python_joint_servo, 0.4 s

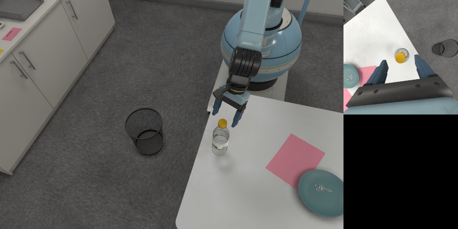R joints 7 37 9 81 -17 45 -149, 971 -53 994, 31 -13 -94, -38 -93 0, 73. Camera 1524 8 1797, -52 -25 -82, -33 94 -8
arm.servo_j([0.129, 0.643, 0.149, 1.418, -0.297, 0.785, -2.601])
arm.gripper.move(0.073)

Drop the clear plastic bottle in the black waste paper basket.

arm.servo_j([0.130, 0.706, 0.144, 1.399, -0.312, 0.742, -2.593])
arm.gripper.move(0.055)
